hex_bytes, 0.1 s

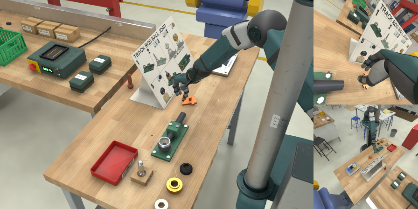R 73 849 1002, 1 100 1, -53 0 85, 25, tips 15 27 124, 24 67 126, 7 67 125. Base. Camera 961, -3 67 74, 100 4 0

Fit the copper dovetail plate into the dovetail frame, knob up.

79883883780180082BBCC800800800800800800800800800800800800
